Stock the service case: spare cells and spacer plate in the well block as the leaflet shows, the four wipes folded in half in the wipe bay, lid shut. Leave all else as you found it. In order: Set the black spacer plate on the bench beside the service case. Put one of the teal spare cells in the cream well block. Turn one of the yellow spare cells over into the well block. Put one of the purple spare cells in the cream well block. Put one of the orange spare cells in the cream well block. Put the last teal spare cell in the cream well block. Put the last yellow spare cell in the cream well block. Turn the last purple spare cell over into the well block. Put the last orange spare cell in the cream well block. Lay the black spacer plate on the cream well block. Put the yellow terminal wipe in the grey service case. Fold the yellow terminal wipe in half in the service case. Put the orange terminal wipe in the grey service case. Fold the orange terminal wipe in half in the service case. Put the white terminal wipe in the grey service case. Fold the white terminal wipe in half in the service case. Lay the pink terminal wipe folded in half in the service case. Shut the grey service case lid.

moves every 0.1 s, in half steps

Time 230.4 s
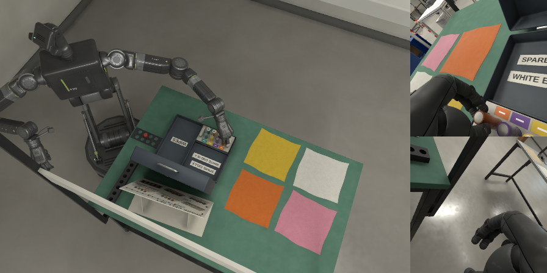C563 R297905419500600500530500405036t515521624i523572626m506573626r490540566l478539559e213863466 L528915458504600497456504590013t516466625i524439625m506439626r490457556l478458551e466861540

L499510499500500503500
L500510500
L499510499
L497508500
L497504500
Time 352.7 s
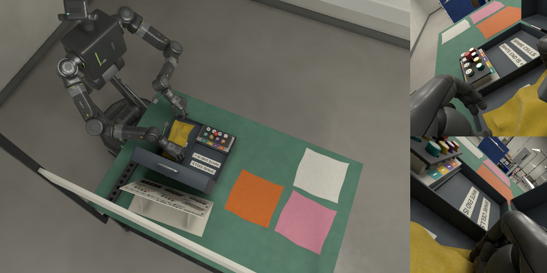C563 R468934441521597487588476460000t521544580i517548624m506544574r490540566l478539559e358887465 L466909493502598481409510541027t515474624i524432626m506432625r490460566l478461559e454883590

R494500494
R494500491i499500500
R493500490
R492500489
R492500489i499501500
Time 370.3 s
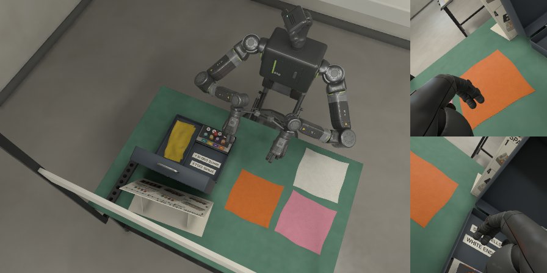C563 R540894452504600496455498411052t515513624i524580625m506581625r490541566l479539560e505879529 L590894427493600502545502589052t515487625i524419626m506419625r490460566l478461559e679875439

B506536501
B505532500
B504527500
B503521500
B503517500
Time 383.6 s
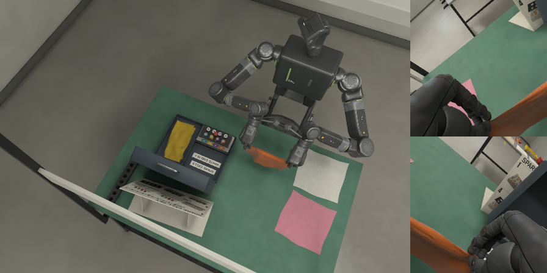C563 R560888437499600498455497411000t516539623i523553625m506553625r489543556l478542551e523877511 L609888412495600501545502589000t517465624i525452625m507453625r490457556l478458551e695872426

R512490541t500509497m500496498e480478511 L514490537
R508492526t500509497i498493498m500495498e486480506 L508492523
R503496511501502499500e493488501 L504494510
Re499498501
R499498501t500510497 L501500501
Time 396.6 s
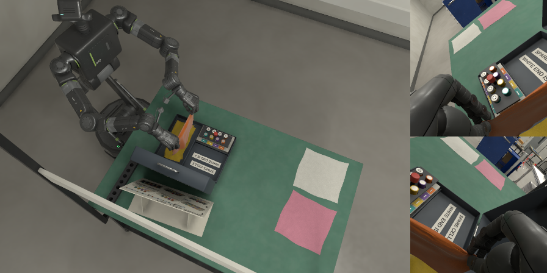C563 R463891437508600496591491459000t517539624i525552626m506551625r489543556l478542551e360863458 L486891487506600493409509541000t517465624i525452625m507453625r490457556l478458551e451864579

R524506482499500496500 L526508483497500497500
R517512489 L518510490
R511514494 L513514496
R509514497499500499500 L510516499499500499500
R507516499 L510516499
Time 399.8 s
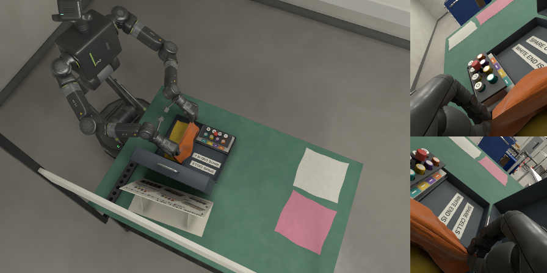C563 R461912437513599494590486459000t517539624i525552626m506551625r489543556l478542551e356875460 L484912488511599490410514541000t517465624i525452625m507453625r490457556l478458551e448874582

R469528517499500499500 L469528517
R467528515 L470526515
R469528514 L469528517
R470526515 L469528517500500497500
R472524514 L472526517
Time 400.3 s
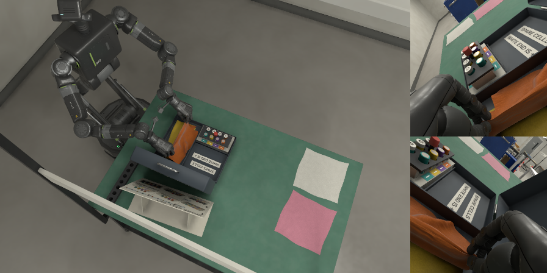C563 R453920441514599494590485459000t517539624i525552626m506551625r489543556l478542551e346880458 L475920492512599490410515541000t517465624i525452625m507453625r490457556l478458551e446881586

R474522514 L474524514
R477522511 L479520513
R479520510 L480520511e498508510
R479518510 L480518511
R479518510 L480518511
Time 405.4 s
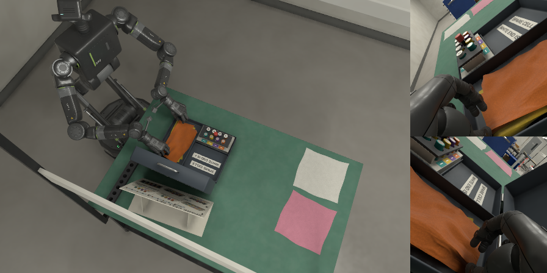C563 R444926445514599493590484459022t515528624i524566625m506566625r490540566l478539560e336886458 L466927496512599490410515541022t515472624i524435625m506435625r490460566l478461560e445887591

R499484504 L499482504
R499480504 L497480506
R497476506501500501500 L497478506
R497474506 L497476506500500503500
R497474506 L497474506
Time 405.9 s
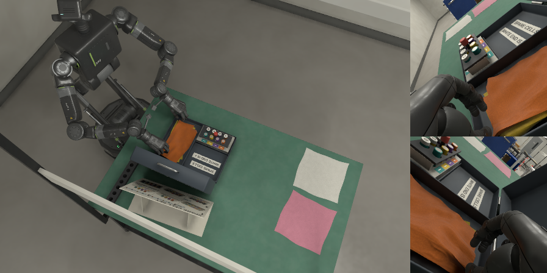C563 R443921446514599494590485459022t515528624i524566625m506566625r490540566l478539560e336884457 L466921497511599490410514541022t515472624i524435625m506435625r490460566l478461560e446885591

R497476506500500503500e503484492 L496474504
R496478504 L496478504
R497480503 L499480504
R499484504 L500486503
R500488503 L500490503501500501500
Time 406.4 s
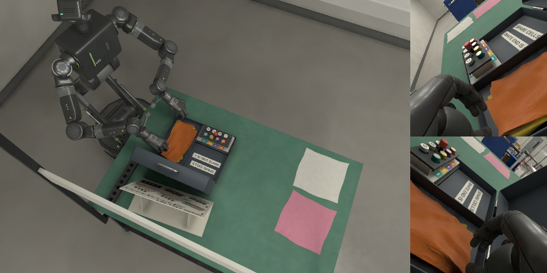C563 R443917447512599494590486459022t515528624i524566625m506566625r490540566l478539560e336881455 L465917497511599490410514541022t515472624i524435625m506435625r490460566l478461560e447884591

hold
L499496501
hold
R499498504
hold
R496492504 L501502499
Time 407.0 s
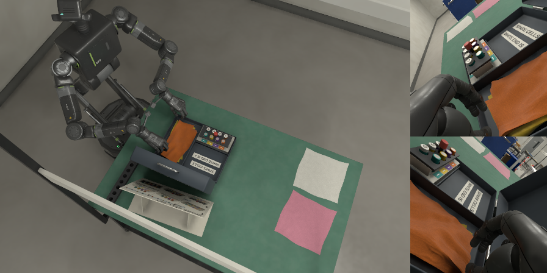C563 R443916447512599494590486459022t515528624i524566625m506566625r490540566l478539560e336881455 L465916497510599491410513541022t515472624i524435625m506435625r490460566l478461560e447883591

R493486504 L504506493
R487476507501500501500 L510510485500500503500e500492486
R480466511503500503500 L516516479501500504500
R473456512503500503500 L521522473503500506500
R470450515501500504500 L523524469503500506500
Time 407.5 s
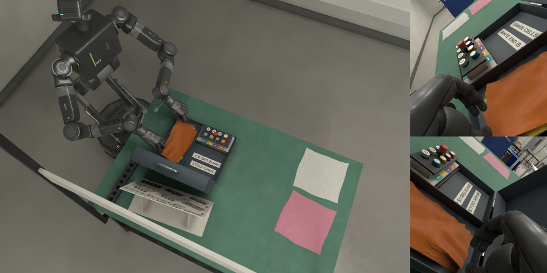C563 R438909449511599496590488458022t515528624i524566625m506566625r490540566l478539560e334879453 L469921492507599492410510541022t515472624i524435625m506435625r490460566l478461560e446882586

R469446517501500504500 L524524468501500504500
R470448515504500504500 L521524471501500504500
R474456514 L516524479501500504500
R479462513503498503500 L511522486501500504500
R484472510 L509518494500500503500
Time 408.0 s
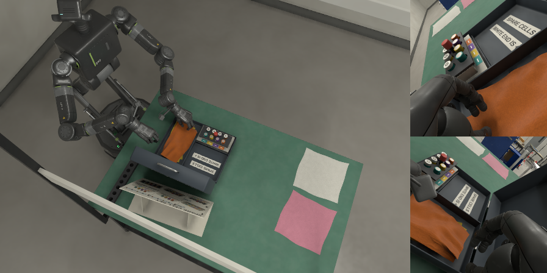C563 R431897452508600498591492459022t515528624i524566625m506566625r490540566l478539560e330874450 L474928485502600495409504542022t515472624i524435625m506435625r490460566l478461560e442881578

R490482507500500503500 L504514499
R496490504 L501512501
L501510501500500500500
L501508501
L499504501
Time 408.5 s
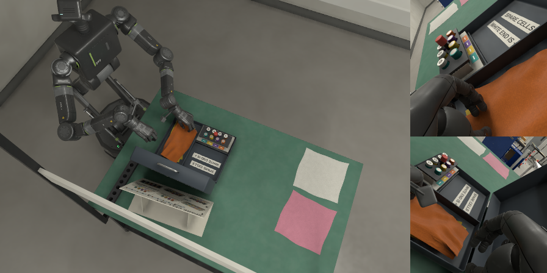C563 R430895453507600498591493459022t515528624i524566625m506566625r490540566l478539560e330873449 L475932484502600495409504542022t515472624i524435625m506435625r490460566l478461560e441882576

L496502504
hold
L497498508
L496498510
L494498511
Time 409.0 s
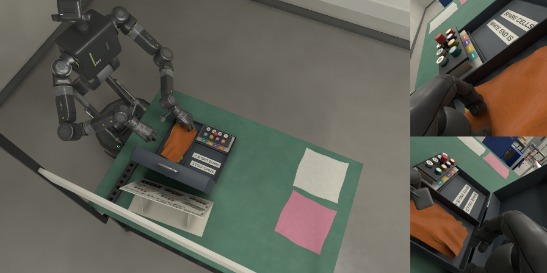C563 R430895453507600498591493459022t515528624i524566625m506566625r490540566l478539560e330873449 L474932485502600495409504542022t515472624i524435625m506435626r490460566l478461560e441882578

L494498511
L494498511
L493498513
L493498513
L494498511
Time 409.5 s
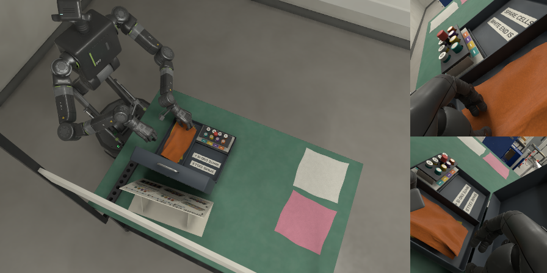C563 R430895453507600498591493459022t515528624i524566625m506566625r490540566l478539560e330873449 L472932488502600495409504542022t515472624i524435625m506435625r490460566l478461560e442884580

L494498511
L494498511
L493498510
L494498508
Lt499500501
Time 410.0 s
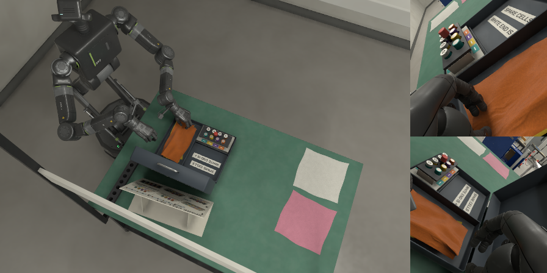C563 R430895453507600498591493459022t515528624i524566625m506566625r490540566l478539560e330873449 L471932490502600495409504542022t515472624i524435625m506435625r490460566l478461560e442885583

L499498504
L499498504
hold
Lt499502500
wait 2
L499498504
hold
L497498506e504496501
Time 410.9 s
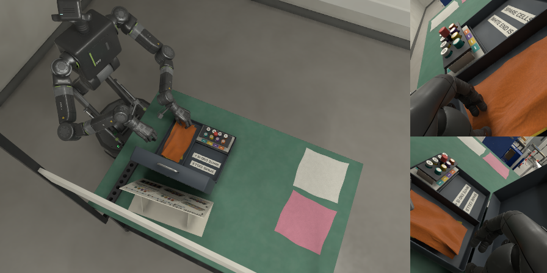C563 R430895453507600498591493459022t515528624i524566625m506566625r490540566l478539560e330873449 L470932490502600495409504542022t515471625i524435625m506435625r490460566l478461560e442885583

L493498507e504496504
L493498507t500502500
L493498507
L493496507
L494492506
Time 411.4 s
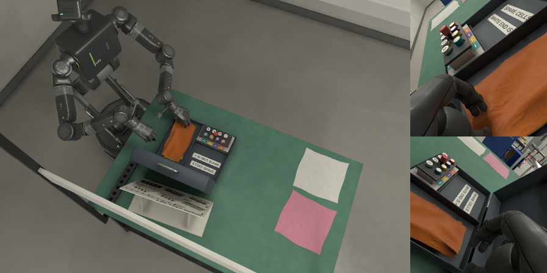C563 R430895453507600498591493459022t515528624i524566625m506566625r490540566l478539560e330873449 L469932492502600495409504542022t515472624i524435625m506435625r490460566l478461560e443885585

L497488503
L497484503t500499500
L496478504
L497472506
L496466507
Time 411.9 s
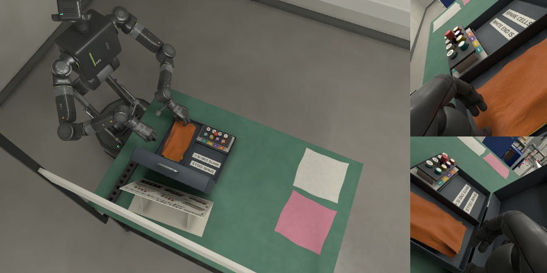C563 R430895453507600498591493459022t515528624i524566625m506566625r490540566l478539560e330873449 L468927492502600495409504542022t515472625i524435625m506435625r490460566l478461560e444884585

L494464508
L494466508
L494468508
L496476507
L497484503
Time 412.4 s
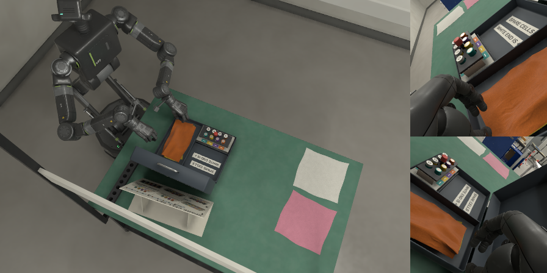C563 R430895453507600498591493459022t515528624i524566625m506566625r490540566l478539560e330873449 L466919494502600495409504542022t515472625i524435625m506435625r490460566l478461560e446882586

hold
hold
hold
R497496508t500493500i500506500m500506500 L496492510t500505500i500494500m500495500
R497496517500502500500t500488500i500512500m500512500 L494486520499502501500t500511500i500489500m500489500
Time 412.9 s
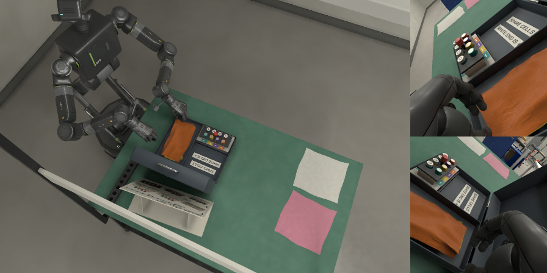C563 R429895453507600498591493458028t515525624i524568625m506569625r490540566l478539560e330873449 L466918495502600495409504542027t515474625i524432625m506432625r490460566l478461560e446882586

R496496527503504500500t500486500i500514500m500513500 L490476532499504501500t500514500i500486500m500486500
R494494537503506500500 L485468545499506501500e519492540
R488494548501508501500m500504500 L482458556499508501500
R487494558503510503500 L480452565500510503500
R487492564503510503500 L477450568500510503500
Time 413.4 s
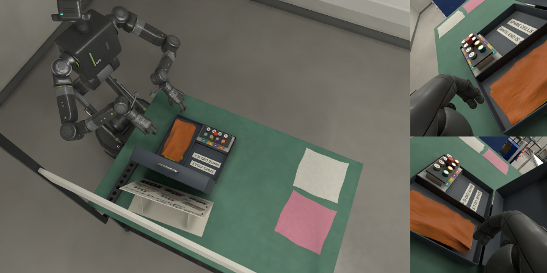C563 R427894465506600501587495452051t515514624i524580625m507580625r490540566l478539560e332875451 L461908508500600493412503548051t515486625i524420625m506420626r490460566l478461560e451880598

R487492566503510503500 L477450568501510501500
R487494564504510501500e525504509 L478450566501510501500
R488494559504510501500 L478450566500510503500
R490494549501508501500 L481456558500510503500
R491494540501508501500 L483464548500508503500
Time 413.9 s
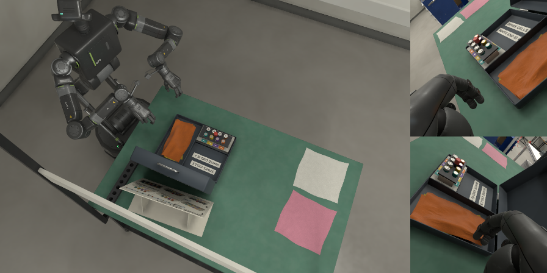C563 R424893481505600502583497444052t515514624i524580625m507580625r490540566l478539560e339877454 L456895525498600493417502556051t515486625i524420625m506420626r490460566l478461560e455877613

R493496527 L487474532
R494496517501502501500 L491484520500504500500
L496490510
Le504492504
R499498501
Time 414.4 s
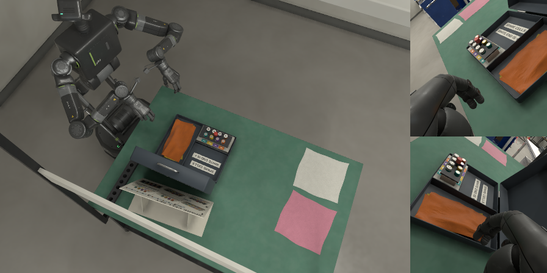C563 R423892484504600503582498442052t515514624i524580625m507580625r490540566l478539560e342877455 L454892529498600493419502558051t515486625i524420625m506420626r490460566l478461560e455875618

R499498501
hold
hold
R497498500 L497498500
hold
L497498500
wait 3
B499502497
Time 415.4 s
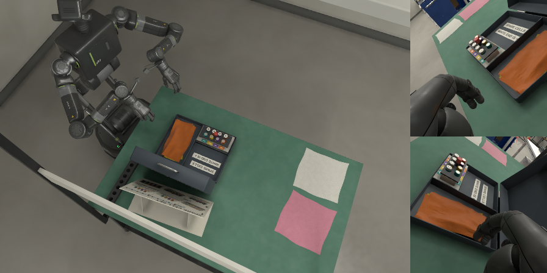C563 R423892484504600503582499442052t515514624i524580625m507580625r490540566l478539560e342877455 L454892529497600493419502558051t515486625i524420625m506420626r490460566l478461560e456874617

B498508490
R497498503 B496514482
B494520475
B492526468
B491531460
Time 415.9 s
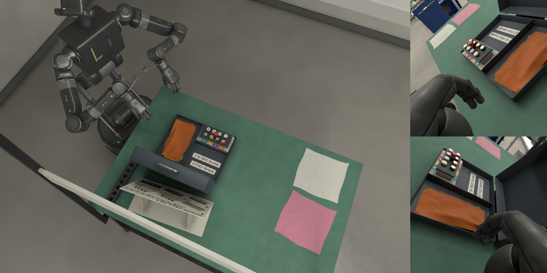C563 R418892487504600503576499435052t515514624i524580625m507580625r490540566l478539560e336877464 L453892529497600493424502565051t515486625i524420625m506420626r490460566l478461560e462874617

B490536454
B489540449
B488545443
B487549438
B486553433
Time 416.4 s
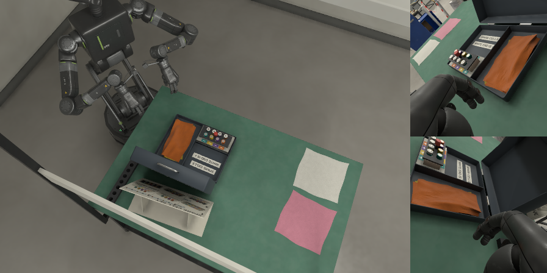C563 R408892497505600502560499420052t515514624i524580625m507580625r490540566l478539560e323877490 L451892530496600494440502580051t515486625i524420625m506420626r490460566l478461560e478874614

B486556429
B486559425
B485561422
B484563420
B484564419
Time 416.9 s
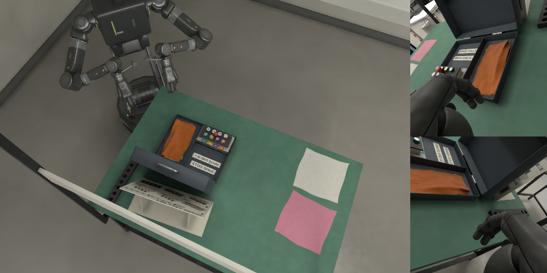C563 R399892511505600501537498407052t515514624i524580625m507580625r490540566l478539560e315877530 L450892532494600496463502593051t515486625i524420625m506420626r490460566l478461560e499874605

B484565418
B484566417
B485565418
B485563420
R500500497 B485562421
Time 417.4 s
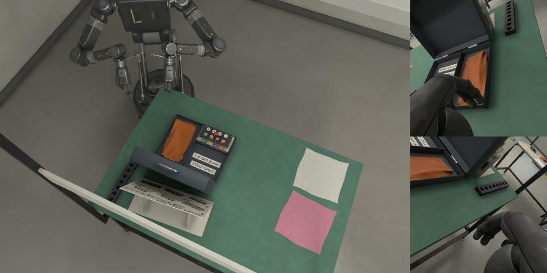C563 R394892532505600499504498400052t515514624i524580625m507580625r490540566l478539560e320877574 L449892534493600498497502600051t515486625i524420625m506420626r490460566l478461560e518874588

B485561422
B486558427
B486555431
B486551435
B487547440
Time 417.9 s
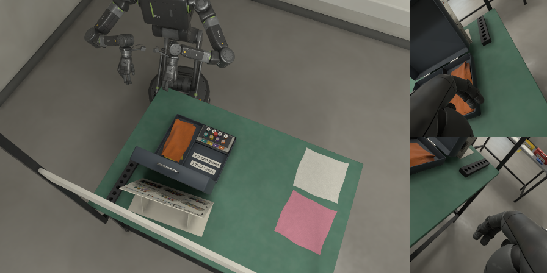C563 R395892549505600497477498403052t515514624i524580625m507580625r490540566l478539560e336877611 L449892537492600500524502597051t515486625i524420625m506420626r490460566l478461560e530874569

B489543445
B490538451
B491534457
B492529464
B493523471
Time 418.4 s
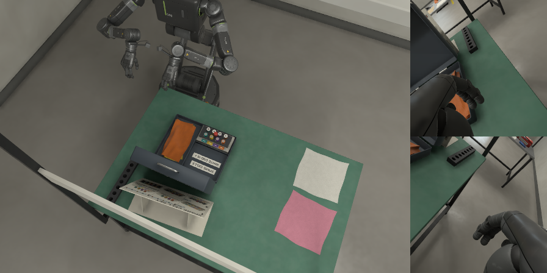C563 R398892558504600497462498408052t515514624i524580625m507580625r490540566l478539560e351877631 L449892537493600501539502592051t515486625i524420625m506420626r490460566l478461560e535874555

B494517478
B496511485
B498505493
B500502498
B501504500
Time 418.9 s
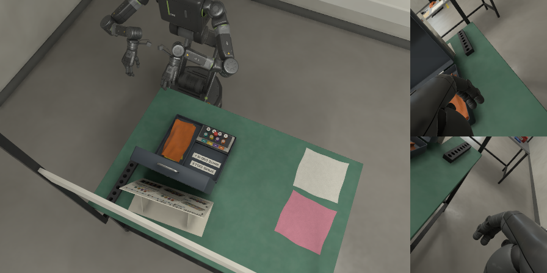C563 R399892561504600496457498410052t515514624i524580625m507580625r490540566l478539560e356877636 L448892538493600501543502590051t515486625i524420625m506420626r490460566l478461560e536874552

B501508500
B500512500
B500516501
B500521501
B501524500
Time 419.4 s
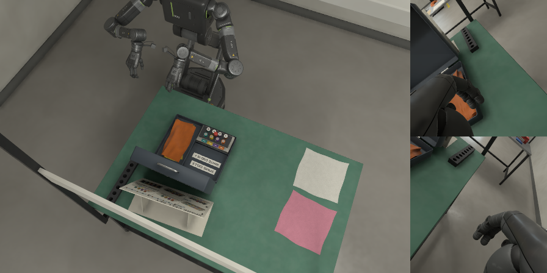C563 R406892557504600496457498410052t515514624i524580625m507580625r490540566l478539560e363877632 L456892534493600501543502590051t515486625i524420625m506420626r490460566l478461560e543874548

B501528500
B501531500
B501535500
B502538500
B502541501
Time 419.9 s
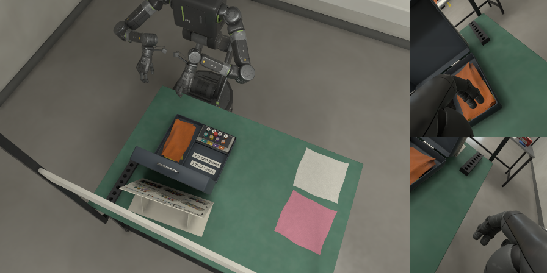C563 R423892548504600496457498410052t515514624i524580625m507580625r490540566l478539560e379877624 L473892525493600501543502590051t515486625i524420625m506420626r490460566l478461560e558874540

B501544501
B501548501
B502551500
B502554500
B502555500
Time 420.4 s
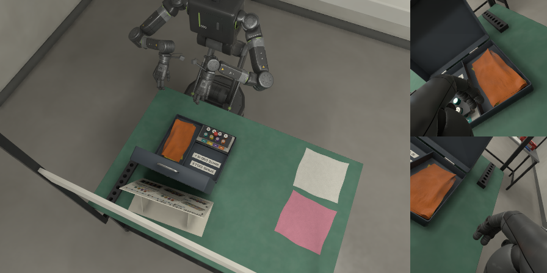C563 R448893535504600496458499409052t515514624i524580625m507580625r490540566l478539560e403877612 L498892513493600501543502590051t515486625i524420625m506420626r490460566l478461560e583874528

B502558501
B502560501
B502562501
B502564501
B502565501
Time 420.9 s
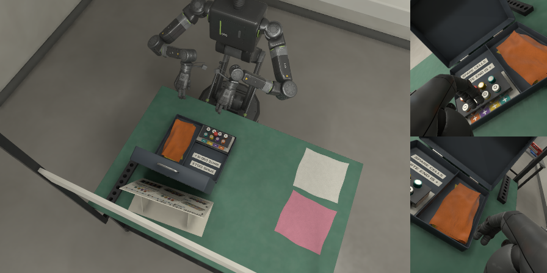C563 R476892521504600496458499409052t515514624i524580625m507580625r490540566l478539560e433877596 L526892499493600501542502591051t515486625i524420625m506420626r490460566l478461560e613874513

B503567500
B503568500
B502569501
B502570501
B503570501
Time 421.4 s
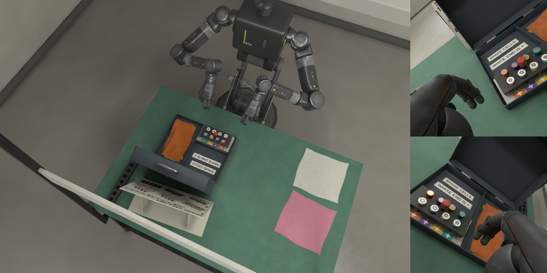C563 R510892504504600497458499409052t515514624i524580625m507580625r490540566l478539560e466877579 L560892481493600501542502591051t515486625i524420625m506420626r490460566l478461560e647874496

B503570501
B502570501
B502569500
B502568500
B503568501
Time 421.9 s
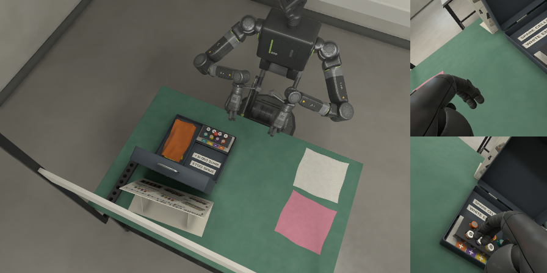C563 R548892485504600497458498409052t515514624i524580625m507580625r490540566l478539560e501877561 L598892462493600501542502591051t515486625i524420625m506420626r490460566l478461560e682874478

B503568501
B502566501
B502565501
B502563501
B502562500
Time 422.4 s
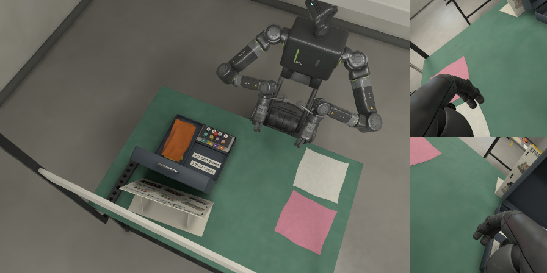C563 R580892468504600497459499409052t515514624i524580625m507580625r490540566l478539560e534877544 L631892446493600501542502591051t515486625i524420625m506420626r490460566l478461560e715874462

B502560500
B502557501
B502555501
B502552500
B502549500
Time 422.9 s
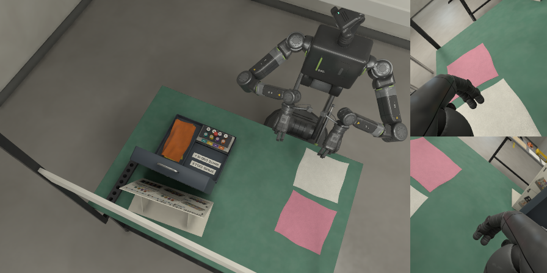C563 R606892455504600497459499409052t515514624i524580625m507580625r490540566l478539560e562877530 L656893433493600501542502591051t515486625i524420625m506420626r490460566l478461560e743874448

B502546501
B501544501
B501540500
B501537500
B501534500
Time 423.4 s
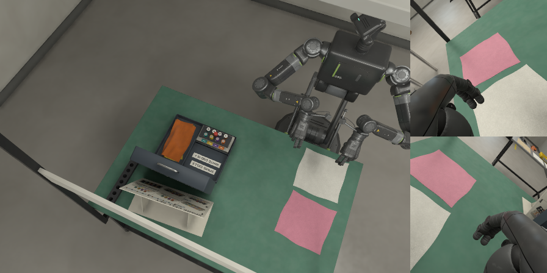C563 R628892444504600497459498409052t515514624i524580625m507580625r490540566l478539560e583877519 L679892422493600501541502591051t515486625i524420625m506420626r490460566l478461560e764874438

B501530501
B501525501
B501522500
B501518500
B501515500
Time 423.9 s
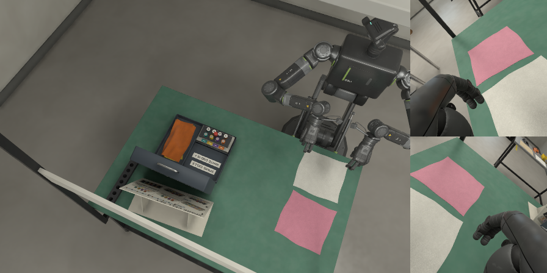C563 R640892438504600497459499409052t515514624i524580625m507580625r490540566l478539560e595877513 L690892416493600501541502591051t515486625i524420625m506420626r490460566l478461560e776875432

B500510500
B500506500
hold
hold
hold
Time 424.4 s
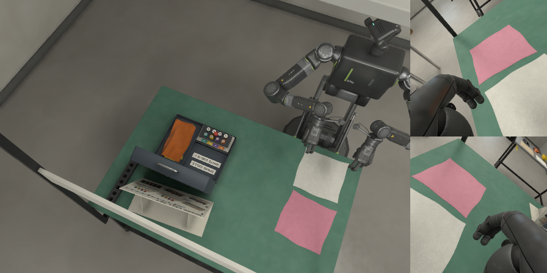C563 R642892438504600497459499409052t515514624i524580625m507580625r490540566l478539560e598877512 L692892415493600501541502591051t515486625i524420625m506420626r490460566l478461560e779874431

hold
hold
hold
R501506499 L501506499
R500520494 L499518496
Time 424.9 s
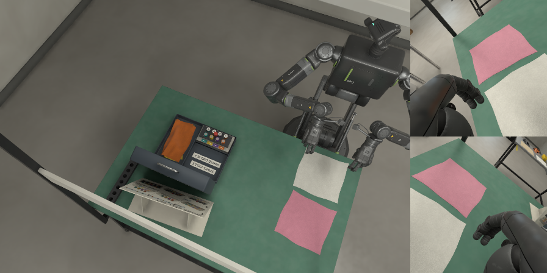C563 R642894437504600497459499409052t515514624i524580625m507580625r490540566l478539560e598878512 L692894415493600501541502591051t515486625i524420625m506420626r490460566l478461560e779875431

R499538490 L497538489
R499552484 L497554483499500499500
R499568479 L499568479
R497576475 L497578475499498499500
R497578475 L496578476
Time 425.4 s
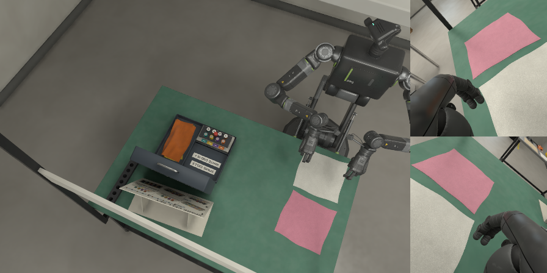C563 R641911431504600497459499409052t515514624i524580625m507580625r490540566l478539560e600884515 L691912409494600501541502591051t515486625i524420625m506420626r490460566l478461560e781881435

R499576476 L495576477499500499500
R499570479499500501500e514518503 L495568480e498516510
R497560483500500503500 L493560484499500499500
R499548487 L494550489
R500542489 L493542493499500499500
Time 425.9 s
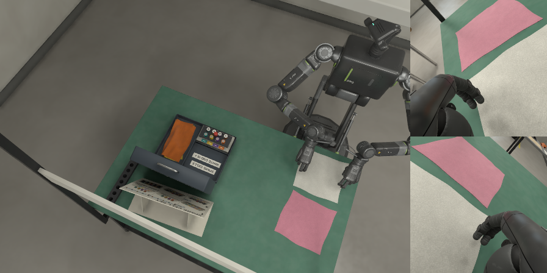C563 R640929426503600497459499409052t515514624i524580625m507580625r490540566l478539560e604890515 L689929404496600500541501591051t515486625i524420625m506420626r490460566l478461560e780886438

R500532492 L494530494499500499500
R500524497500500503500 L497522497
R500514500 L500516500
R500508500 L499510501
R500506500 L500506500
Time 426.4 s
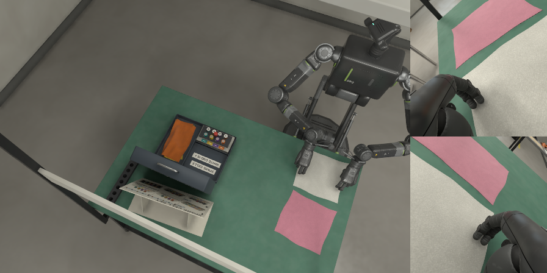C563 R640934424502600497459498409052t515513624i524580625m507580625r490540566l478539560e606892515 L688934403496600500541502591052t514487624i524420625m506420625r490460566l478461560e779889439

L501504501
hold
Lt501500500
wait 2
Rt500504500i500497500m500498500 Lt501496500i500503500m500503500
Rt500510500i500492500m500492500 Lt501491500i500508500m500509500
Rt500513500i500488500m500488500 Lt501488500i500512500m500512500
Rt500505500i500488500m500488500 Lt501492500i500512500m500512500
